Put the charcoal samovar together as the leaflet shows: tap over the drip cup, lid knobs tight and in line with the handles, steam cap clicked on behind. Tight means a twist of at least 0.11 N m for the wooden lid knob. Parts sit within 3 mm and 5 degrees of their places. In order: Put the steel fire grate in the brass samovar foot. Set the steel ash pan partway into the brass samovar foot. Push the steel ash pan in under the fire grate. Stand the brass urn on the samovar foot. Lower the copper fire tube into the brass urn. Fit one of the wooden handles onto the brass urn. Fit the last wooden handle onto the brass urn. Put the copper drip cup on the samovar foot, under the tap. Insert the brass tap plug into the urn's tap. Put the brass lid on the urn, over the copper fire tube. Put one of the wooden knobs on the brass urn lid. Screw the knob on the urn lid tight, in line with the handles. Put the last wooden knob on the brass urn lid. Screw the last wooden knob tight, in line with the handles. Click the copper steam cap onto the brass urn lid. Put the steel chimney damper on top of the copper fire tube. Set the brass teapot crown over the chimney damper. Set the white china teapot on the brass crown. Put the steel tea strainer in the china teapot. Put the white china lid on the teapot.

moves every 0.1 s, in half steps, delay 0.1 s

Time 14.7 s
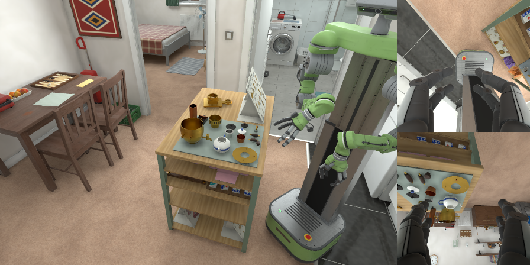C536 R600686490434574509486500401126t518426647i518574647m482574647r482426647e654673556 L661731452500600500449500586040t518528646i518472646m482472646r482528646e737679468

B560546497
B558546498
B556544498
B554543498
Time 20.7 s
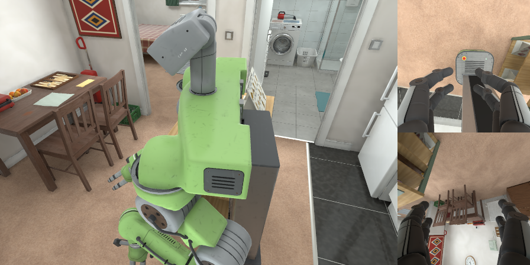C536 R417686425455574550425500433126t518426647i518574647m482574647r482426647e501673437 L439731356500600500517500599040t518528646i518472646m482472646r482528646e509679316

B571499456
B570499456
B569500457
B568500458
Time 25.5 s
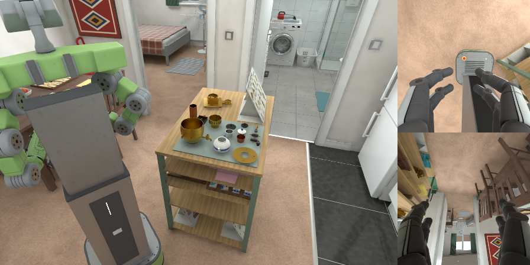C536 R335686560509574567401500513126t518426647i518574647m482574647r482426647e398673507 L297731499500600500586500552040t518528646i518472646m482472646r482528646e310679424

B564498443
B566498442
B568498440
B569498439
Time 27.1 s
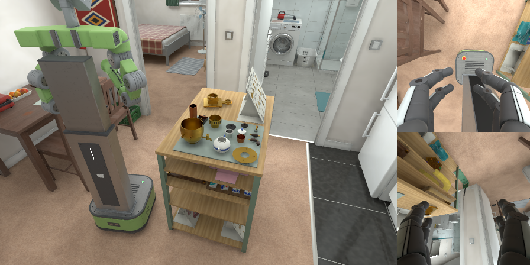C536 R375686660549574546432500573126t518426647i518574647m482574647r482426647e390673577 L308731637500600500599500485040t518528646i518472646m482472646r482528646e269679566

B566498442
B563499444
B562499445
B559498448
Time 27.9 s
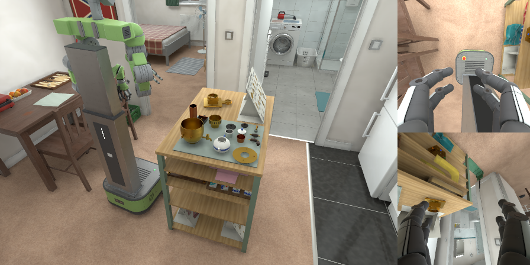C536 R414686691561574528457500591126t518426647i518574647m482574647r482426647e402673608 L342731689500600500590500456040t518528646i518472646m482472646r482528646e284679635

B544500461
B540500464
B537500467
B533500471
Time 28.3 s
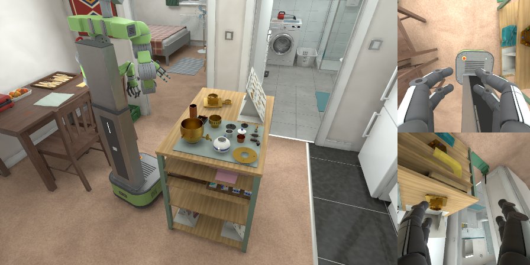C536 R429686699563574522468500595126t518426647i518574647m482574647r482426647e409673618 L358731705500600500584500446040t518528646i518472646m482472646r482528646e294679658

B529500475
B525500478
B521500482
B517500485
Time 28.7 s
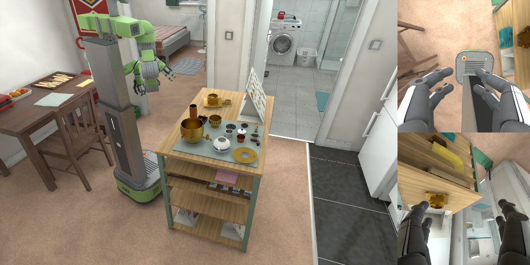C536 R440686703565574517474500597126t518426647i518574647m482574647r482426647e414673624 L369731714500600500580500441040t518528646i518472646m482472646r482528646e303679673

B513500489
B508501493
hold
hold
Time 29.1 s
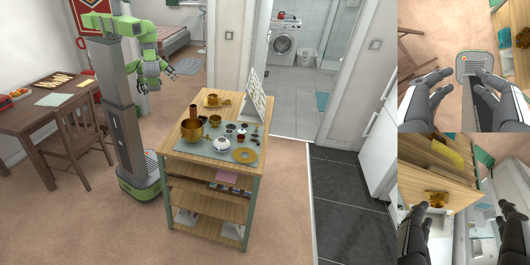C536 R444686704565574515477500597126t518426647i518574647m482574647r482426647e416673627 L374731718500600500579500438040t518528646i518472646m482472646r482528646e307679679

hold
hold
hold
hold
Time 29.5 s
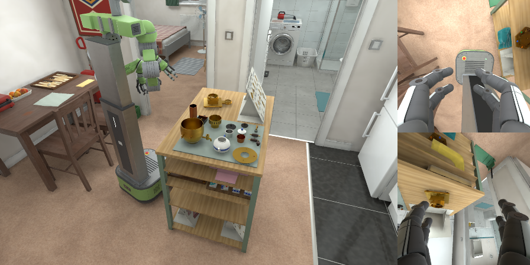C536 R443686704565574515477500597126t518426647i518574647m482574647r482426647e416673627 L373731717500600500579500438040t518528646i518472646m482472646r482528646e307679679

hold
hold
hold
R520502493498510500500t500502500i500499500m500499500r500501500
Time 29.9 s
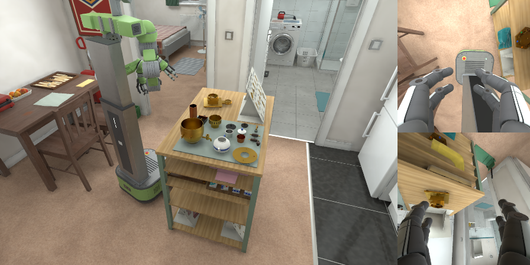C536 R444686704565574515477500597126t518426647i518574647m482574647r482426647e416673627 L373731718500600500579500438040t518528646i518472646m482472646r482528646e307679679

R547506484496520499500t500507500i500493500m500493500r500507500
R575512477494532501500t500512500i500488500m500488500r500512500
R593516473494540501500t500511500i500489500m500489500r500511500
R604516469494546501500t500508499i500489499m500489499r500511499
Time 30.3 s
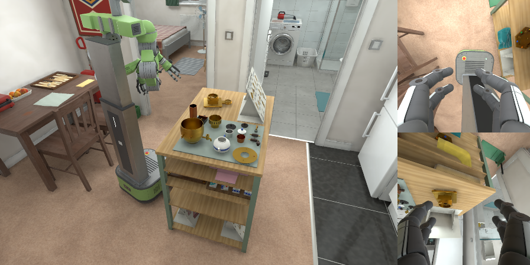C536 R455688700566575502493503600112t518436647i518564647m482564647r482436647e415674629 L373731718500600500579500438040t518528646i518472646m482472646r482528646e307679679

R608516468492546500500t500505500i500489500m500489500r500511500
R609516466492546500500t500505500i500489500m500489500r500511500
R607518464492546500500t500506500i500488500m500488500r500512500
R608518462494544501500t500507500i500489500m500489500r500511500
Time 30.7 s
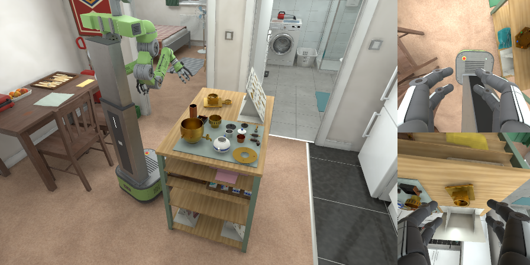C536 R477691693562575476526509596091t518444647i518550647m482550647r482450647e415674639 L373731718500600500579500438040t518528646i518472646m482472646r482528646e307679679

R606518460496540501500t500508500i500488500m500488500r500512500e541498551
R603520455498536501500t500509500i500488500m500488500r500512500e544498539
R599522448500532500500t500509500i500488500m500488500r500512500
R594522440503526497500t500509500i500488500m500488500r500512500
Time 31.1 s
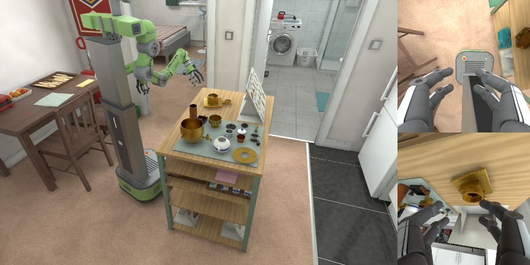C536 R501696682550575456554512583062t518456647i518534647m482534647r482466647e426674651 L373731718500600500579500438040t518528646i518472646m482472646r482528646e307679679

R592522436505520495500t500510500i500489500m500489500r500511500
R587526430506516493500t500512500i500494500m500494500r500506500
R583526427506514493500t500512500i500496500m500496500r500504500
R581526427506512491500t500505500
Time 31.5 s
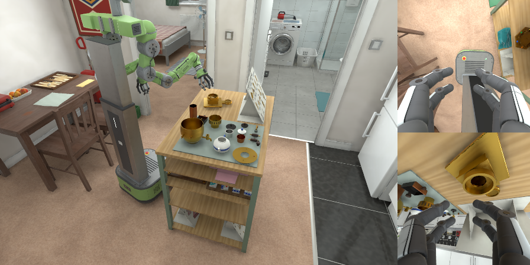C536 R517701670546575452565509576041t518468647i518525647m482525647r482475647e432677652 L373731718500600500579500438040t518528646i518472646m482472646r482528646e307679679

R581526429506512491500t500505498i500488497m500488497r500512497
R571524435506510491500t500503500i500499500m500499500r500501500
R561520445506508493500t500504500i500496499m500496499r500504499
R545514459505504495500t500511497i500488495m500488495r500512495
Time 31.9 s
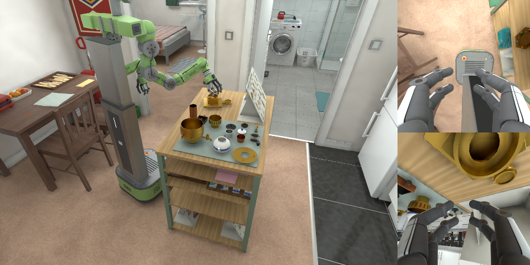C536 R534707655545575451572502570028t518475646i518519646m482519646r482481646e440680650 L373731718500600500579500438040t518528646i518472646m482472646r482528646e307679679

R529508472503502497500t500502501i500504501m500504501r500496501
R514504485501502496500t500498501i500507502m500507502r500493502
hold
hold
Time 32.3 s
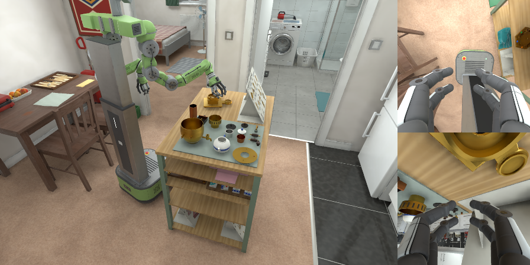C536 R539708651546574451573500568028t518477647i518521646m482521646r482479646e443680649 L373731718500600500579500438040t518528646i518472646m482472646r482528646e307679679

hold
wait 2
R496498499
hold
hold
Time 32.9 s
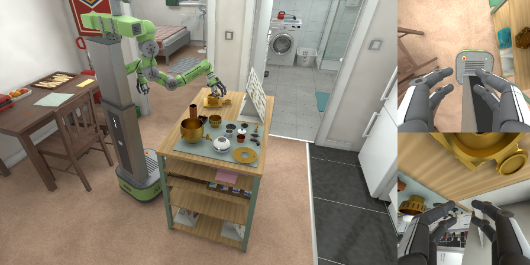C536 R538708651546574451573500568030t518477647i518522647m482522647r482478647e442680649 L373731718500600500579500438040t518528646i518472646m482472646r482528646e307679679

hold
B502503496
B510511485
B521523470
B531533456
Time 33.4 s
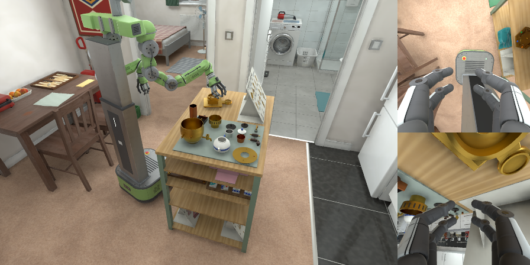C536 R538708649545574451574500567030t518477647i518522647m482522647r482478647e442680650 L374731719500600500578500437040t518528646i518472646m482472646r482528646e307679682

B537540447
B541543443
B540543443
B535537450
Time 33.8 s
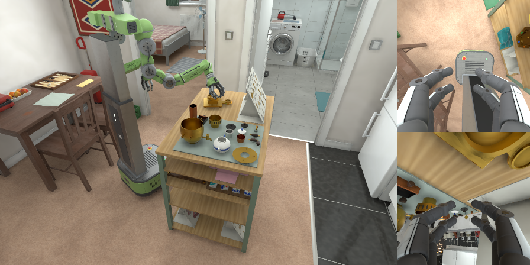C536 R533708647538574445583500556030t518477647i518522647m482522647r482478647e438680660 L380731738500600500568500427040t518528646i518472646m482472646r482528646e310679710

B526528462
B515516477
hold
hold
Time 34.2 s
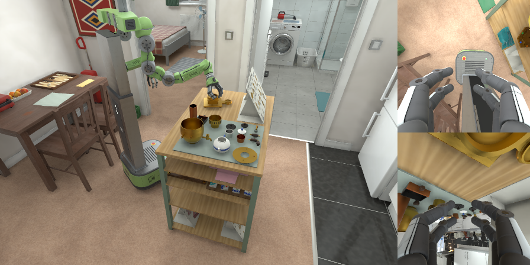C536 R530708645531574440589500546030t518477647i518522647m482522647r482478647e436681667 L389731753500600499559499420040t518528646i518472646m482472646r482528646e314679733

hold
hold
hold
hold
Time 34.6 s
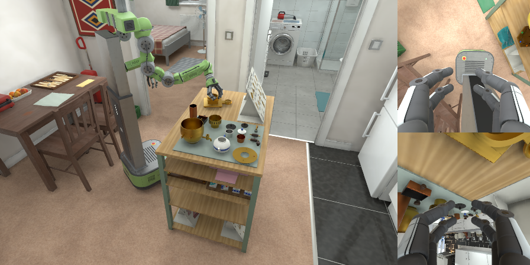C536 R529708642531574441589500546030t518477647i518522647m482522647r482478647e437680667 L388731751500600500559500419040t518528646i518472646m482472646r482528646e315679732

hold
hold
hold
R506502475504496501500
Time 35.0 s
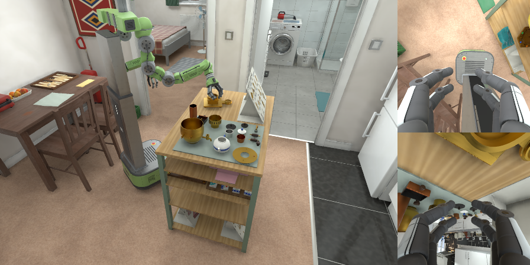C536 R530708644531574440589500546030t518477647i518522647m482522647r482478647e436680667 L389731752500600500559500420040t518528646i518472646m482472646r482528646e315679733

R518508451507490504500
R532514425511484507500
R538518408513480507500
R543520397514478510500
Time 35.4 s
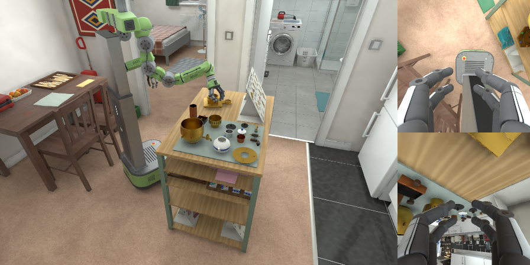C536 R534710633533578447585500553030t518477647i518523647m482523647r482478647e440680662 L388731752500600500559500419040t518528646i518472646m482472646r482528646e315679733

R542520393514478510500
R545520391514478510500
R543520391514476510500
R540520392514476510500
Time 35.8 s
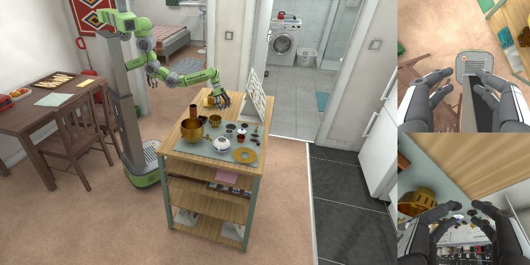C536 R543715614533585459577501564030t518477647i518523647m482523647r482477647e447677654 L389731752500600500559500419040t518528646i518472646m482472646r482528646e315679733

R537520396512478511500
R533520405510480511500
R528518418508482508500
R516514440507486506500
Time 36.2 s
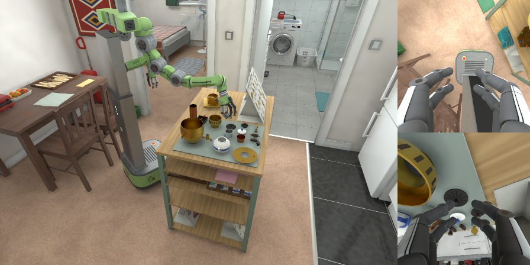C536 R551720593531591472566501575030t518477647i518523647m482523647r482477647e460667640 L389731752500600500559500419040t518528646i518472646m482472646r482528646e315679733

R510506459505490503500
R503502480
hold
hold
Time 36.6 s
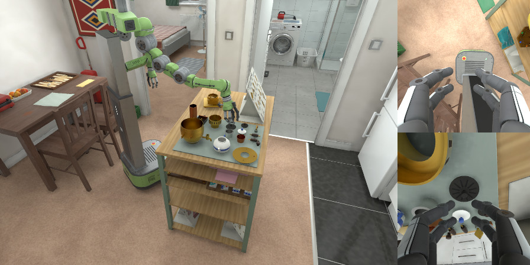C536 R554723583530593478561500580030t518477647i518523647m482523647r482477647e466659632 L389731752500600500559500419040t518528646i518472646m482472646r482528646e314679732

hold
hold
hold
hold
R500516502
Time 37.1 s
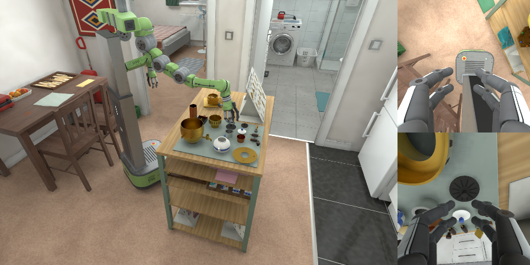C536 R554723584530593478561500579030t518477647i518523647m482523647r482477647e466659632 L389731752500600500559500419040t518528646i518472646m482472646r482528646e315679733

R503532505t500503500i500497500m500497500r500503500
R501538504t500505500i500495500m500495500r500505500
R500528502t500505500i500495500m500495500r500505500
R496518501t500505500i500495500m500495500r500505500
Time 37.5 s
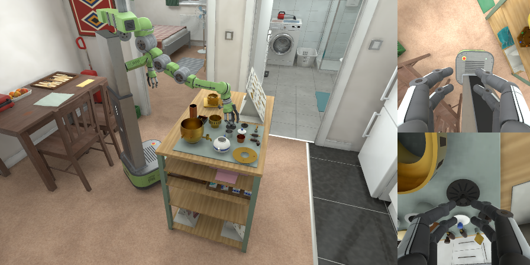C536 R555728584530593478561500579025t518479647i518520647m482520647r482480647e467659632 L389731752500600500559500419040t518528646i518472646m482472646r482528646e314679732

Rt500505500i500495500m500495500r500505500
Rt500505500i500495500m500495500r500505500
Rt500505500i500495500m500495500r500505500
Rt500501500i500495500m500495500r500505500
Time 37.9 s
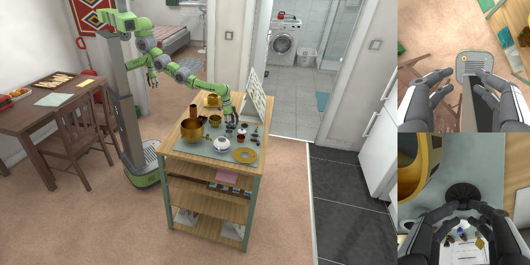C536 R554731584530593478561500579013t518486647i518514647m482514647r482486647e467660632 L389731752500600500559500419040t518528646i518472646m482472646r482528646e314679732

Rt500499500i500499500m500495500r500505500
Rm500495500r500505500
Ri500500499m500495500r500505500
Rt500504499i500494498m500497499r500503499
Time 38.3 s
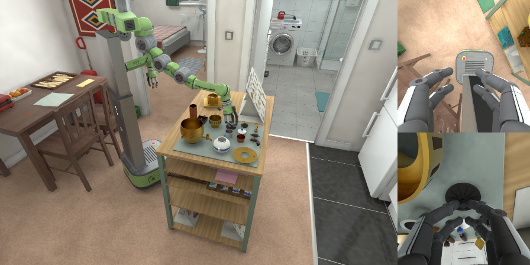C536 R554731584530593478561500579013t518485647i518513647m482508647r482492647e467660632 L389731752500600500559500419040t518528646i518472646m482472646r482528646e315679733

Rt500509497i500487495m500490495r500510495
Rt500514494i500480491m500484491r500516491
Rt500514493i500479490m500483490r500517490
Rt500514494i500479490m500483491r500517491
hold
R498496501
R498494501
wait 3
R496482507
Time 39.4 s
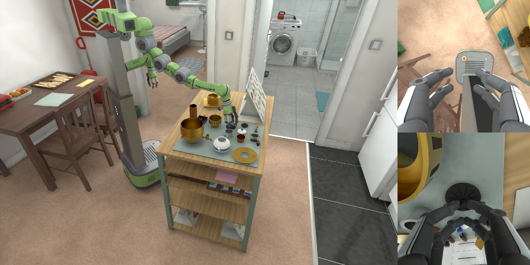C536 R554731584530593478561500579008t518487646i518511646m482505645r482495645e467660632 L389731752500600500559500419040t518528646i518472646m482472646r482528646e314679732

R493468519500498500500
R487460544500496500500
R480460567500494500500
R473462588500492500500
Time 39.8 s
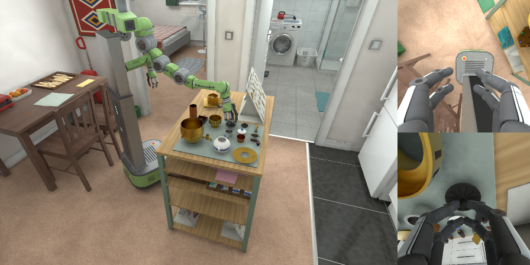C536 R554726588530593478560500580008t518487646i518511646m482505645r482495645e464663635 L389731752500600500559500419040t518528646i518472646m482472646r482528646e315679732

R470464598500492502500
R469470602500492502500
R469472602501492502500
R466476601502490500500
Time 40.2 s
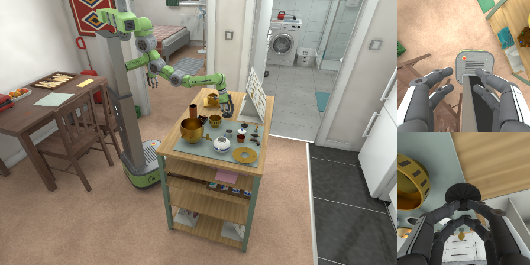C536 R548718610532593479555500584008t518487646i518511646m482505645r482495645e454672647 L389731752500600500559500419040t518528646i518472646m482472646r482528646e315679733

R465476603502490500500
R465476603501492502500
R467474603500492502500
R467478605500490500500
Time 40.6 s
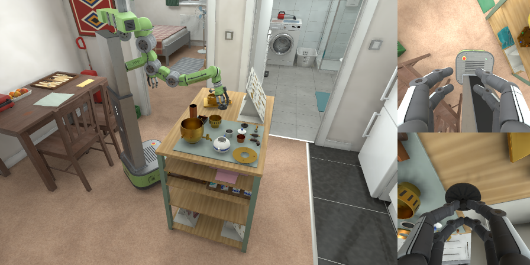C536 R541713630533593481550500587008t518487646i518511646m482505645r482495645e446675656 L389731752500600500559500419040t518528646i518472646m482472646r482528646e315679733

R465480605502490500500e467502535 Le500502500
R465480605501492502500
R465482603501492502500
R466490601500492500500
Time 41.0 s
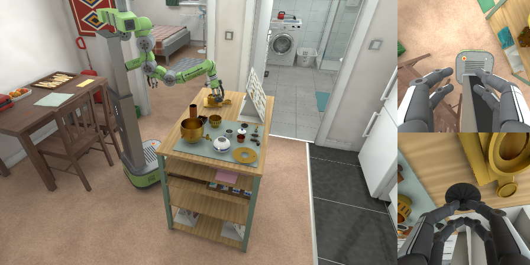C536 R535710649534593483545500590008t518487646i518511646m482505645r482495645e441676661 L389731752500600500559500419040t518528646i518472646m482472646r482528646e315679733

R469494595500492500500
R472500584500492500500
R478504567
R484512541502496500500
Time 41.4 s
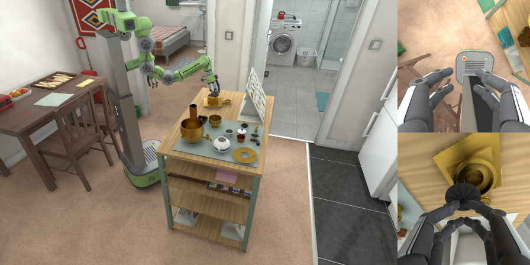C536 R529709668535592485539500592008t518487646i518511646m482505645r482495645e436677666 L389731752500600500559500419040t518528646i518472646m482472646r482528646e315679733

R491516522
R496512507
R498504501
hold
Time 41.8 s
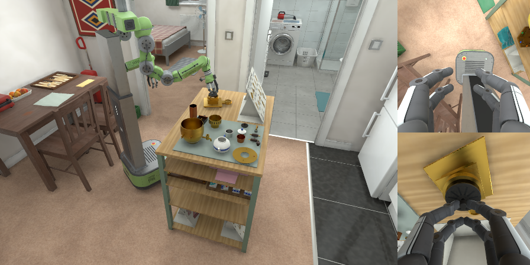C536 R527712674535593486538500593008t518487646i518511646m482505645r482495645e434679668 L389731752500600500559500419040t518528646i518472646m482472646r482528646e315679733

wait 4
R499498498
hold
hold
R498498500
hold
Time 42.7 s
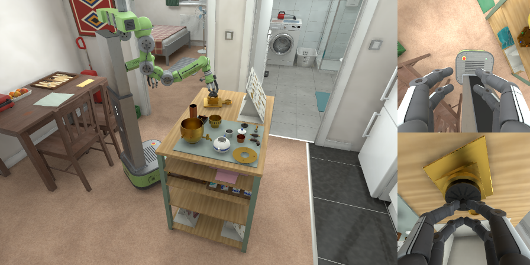C536 R527712674535593486538500593008t518487646i518511646m482505645r482495645e434679668 L389731752500600500559500419040t518528646i518472646m482472646r482528646e315679733

hold
R498500500
R498502501
R498508501
R498514500
R496520499
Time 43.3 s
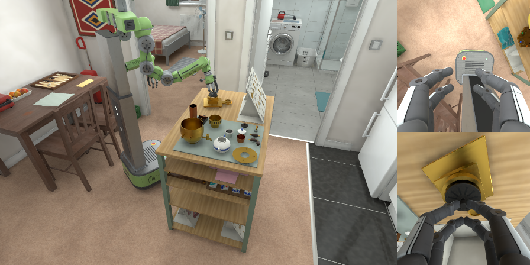C536 R528714674535593486538500593008t518487646i518511646m482505645r482495645e434679668 L389731752500600500559500419040t518528646i518472646m482472646r482528646e315679733

R496520499
R498518500
R498516500
R498508500
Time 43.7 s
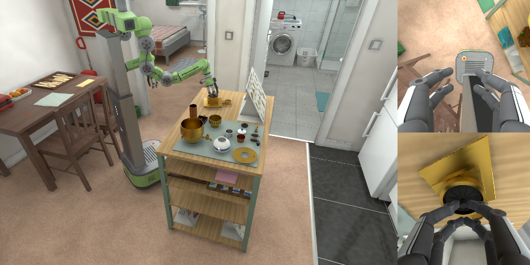C536 R528718674535593486538500593008t518487646i518511646m482505645r482495645e433681668 L389731752500600500559500419040t518528646i518472646m482472646r482528646e315679733

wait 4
R498500500t500507497i500489496m500491496r500509496
Rt500499500i500499500m500499500r500501500
Ri500501500m500501500r500499500
Rt500499500i500502500m500501500r500499500
Rt500498499i500502499m500502499r500498499
Rt500498500i500502500m500502500r500498500
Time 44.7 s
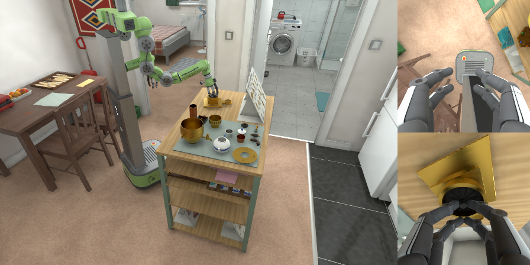C536 R527719674535593486538500593013t518485647i518514647m482508646r482492646e433681667 L389731752500600500559500419040t518528646i518472646m482472646r482528646e315679733

Rt500492500i500508500m500512500r500488500
Rt500494500i500507500m500512501r500488501
Rt500497500i500505500
hold
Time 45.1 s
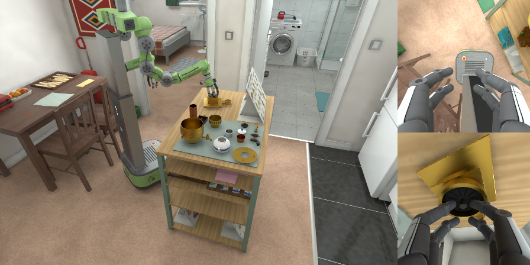C536 R528719674535593486538500593026t518478646i518520646m482518646r482482646e433681667 L389731752500600500559500419040t518528646i518472646m482472646r482528646e315679733

R498488500t500496500i500505500m500507500r500493500
R498472500t500490500i500510500m500512500r500488500
R494462490500506502500t500485500i500515500m500516500r500484500
R490466475501518504500t500484500i500517500m500517500r500483500
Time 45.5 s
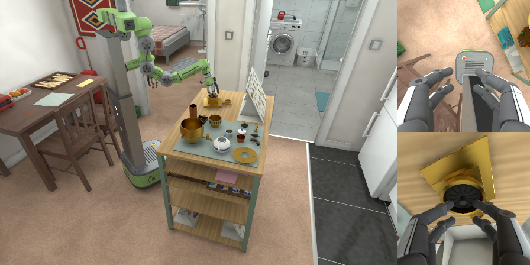C536 R527715674534593485539500592045t518469647i518530647m482530647r482470647e434680668 L389731752500600500559500419040t518528646i518472646m482472646r482528646e315679733

R484476455505530505500t500483500i500518500m500518500r500482500
R480484440506542508500t500486500i500516500m500516500r500484500
R474492428508550510500t500491500
R471500423508554510500
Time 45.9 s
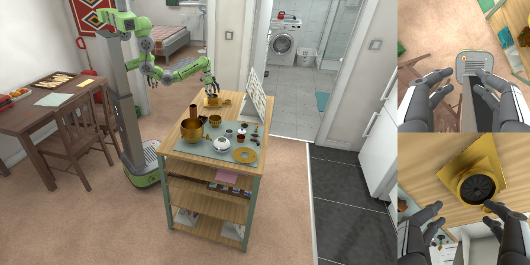C536 R524711664527595482559499581081t518452647i518548647m482548647r482452647e435678666 L389731752500600500559500419040t518528646i518472646m482472646r482528646e315679733

R471508423508554510500
R471512423508554508500
R471514425510554509500
R469516425511554507500
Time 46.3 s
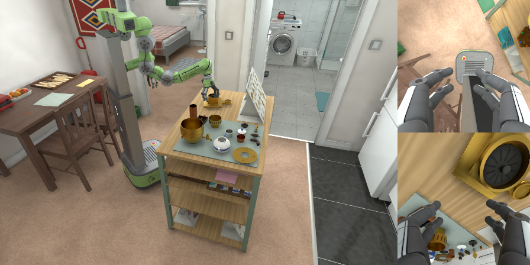C536 R518713648514597481585499553086t518449647i518551647m482551647r482449647e436677662 L389731752500600500559500419040t518528646i518472646m482472646r482528646e315679733

R469518425511554505500
R469518425511554505500
R469518425511554505500
R468518427512552503500
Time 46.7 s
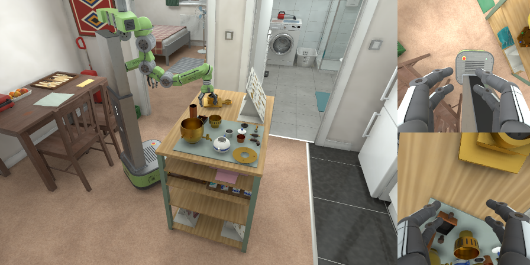C536 R511718631502599487599499512086t518449647i518551647m482551647r482449647e437677655 L389731752500600500559500419040t518528646i518472646m482472646r482528646e315679733

R468520427512552501500
R468518427511552498500
R469516431509550498500
R473514442509542498500
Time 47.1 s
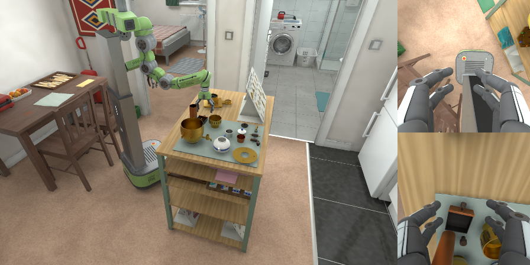C536 R505722618499600495598500479086t518449647i518551647m482551647r482449647e437679650 L389731752500600500559500419040t518528646i518472646m482472646r482528646e315679733

R480510456507532498500
R485506468505524497500
R490502481502516499500
R494502492
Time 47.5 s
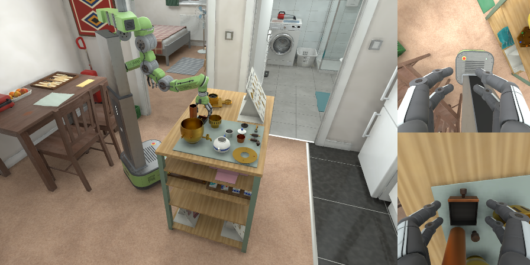C536 R501724609500600500591500458086t518449647i518551647m482551647r482449647e436680646 L389731752500600500559500419040t518528646i518472646m482472646r482528646e315679733

hold
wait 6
R500498502
hold
hold
